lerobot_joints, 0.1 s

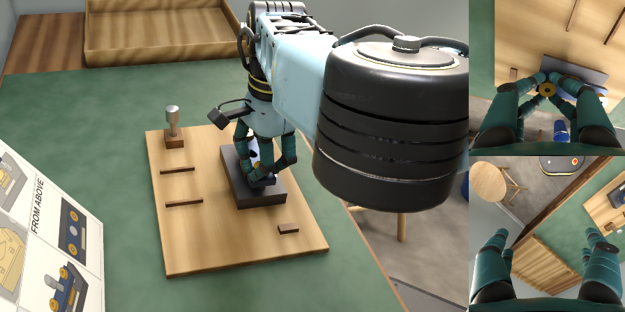R joints 128 30 -108 80 -59 98 137, 499 -147 1115, 0 0 -100, 0 100 0, 112, tips 19 -66 131, 19 66 131, -19 66 131, -19 -66 131. L joints 112 67 -120 127 91 -78 -154, 378 242 883, -1 0 -100, 85 -53 -1, 4, tips 19 10 130, 19 -10 130, -19 -9 130, -19 10 130. Torso joints 646. Camera 179 743 1334, 34 -70 -63, -88 -47 4
{"right_j1.pos": 127.8, "right_j2.pos": 29.7, "right_j3.pos": -108.3, "right_j4.pos": 79.6, "right_j5.pos": -58.6, "right_j6.pos": 97.7, "right_j7.pos": 136.8, "right_grip.pos": 100, "right_thumb_x.pos": 18.6, "right_thumb_y.pos": -65.9, "right_thumb_z.pos": 131.2, "right_index_x.pos": 18.6, "right_index_y.pos": 65.7, "right_index_z.pos": 131.2, "right_middle_x.pos": -18.6, "right_middle_y.pos": 65.7, "right_middle_z.pos": 131.2, "right_ring_x.pos": -18.6, "right_ring_y.pos": -65.7, "right_ring_z.pos": 131.2, "left_j1.pos": 112.3, "left_j2.pos": 66.8, "left_j3.pos": -120.1, "left_j4.pos": 127.5, "left_j5.pos": 91.3, "left_j6.pos": -77.6, "left_j7.pos": -154.0, "left_grip.pos": 3, "left_thumb_x.pos": 18.8, "left_thumb_y.pos": 10.5, "left_thumb_z.pos": 130.2, "left_index_x.pos": 18.6, "left_index_y.pos": -9.5, "left_index_z.pos": 130.2, "left_middle_x.pos": -18.6, "left_middle_y.pos": -8.6, "left_middle_z.pos": 130.2, "left_ring_x.pos": -18.6, "left_ring_y.pos": 10.2, "left_ring_z.pos": 130.2, "t1.pos": 646.2}

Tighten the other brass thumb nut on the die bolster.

{"right_j1.pos": 127.8, "right_j2.pos": 29.7, "right_j3.pos": -108.3, "right_j4.pos": 79.6, "right_j5.pos": -58.6, "right_j6.pos": 97.7, "right_j7.pos": 136.8, "right_grip.pos": 100, "right_thumb_x.pos": 18.6, "right_thumb_y.pos": -65.8, "right_thumb_z.pos": 131.2, "right_index_x.pos": 18.6, "right_index_y.pos": 65.7, "right_index_z.pos": 131.2, "right_middle_x.pos": -18.6, "right_middle_y.pos": 65.7, "right_middle_z.pos": 131.2, "right_ring_x.pos": -18.6, "right_ring_y.pos": -65.7, "right_ring_z.pos": 131.2, "left_j1.pos": 112.4, "left_j2.pos": 67.1, "left_j3.pos": -120.1, "left_j4.pos": 127.8, "left_j5.pos": 90.9, "left_j6.pos": -77.6, "left_j7.pos": -123.6, "left_grip.pos": 13, "left_thumb_x.pos": 18.7, "left_thumb_y.pos": 14.8, "left_thumb_z.pos": 131.1, "left_index_x.pos": 18.6, "left_index_y.pos": -15.2, "left_index_z.pos": 131.2, "left_middle_x.pos": -18.6, "left_middle_y.pos": -17.0, "left_middle_z.pos": 131.2, "left_ring_x.pos": -18.6, "left_ring_y.pos": 15.9, "left_ring_z.pos": 131.2, "t1.pos": 646.2}
